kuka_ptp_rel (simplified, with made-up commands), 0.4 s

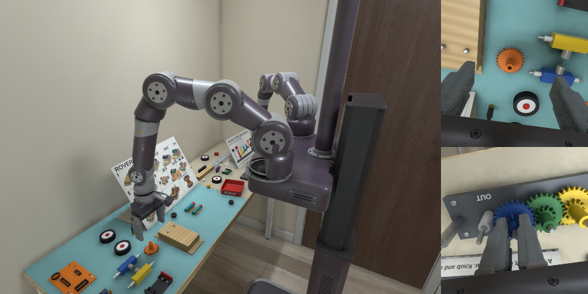R joints 46 59 24 81 0 15 -48, 339 -481 70, 0 0 -100, -2 100 0, 14. L joints 22 54 16 96 1 14 -23, 424 335 122, 0 0 -100, 1 100 0, 90. Torso joints 858. Base. Camera -106 752 684, 46 -80 -38, -87 -50 -1

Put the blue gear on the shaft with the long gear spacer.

R: PTP_REL {A1 0.02, A2 -0.24, A3 0.01, A4 0.19, A5 -0.15, A6 0.06, A7 0.12}
R: GRIP(30.2)
L: PTP_REL {A1 -1.52, A2 8.39, A3 -0.89, A4 -8.29, A5 -0.39, A6 0.98, A7 1.87}
L: GRIP(28.7)
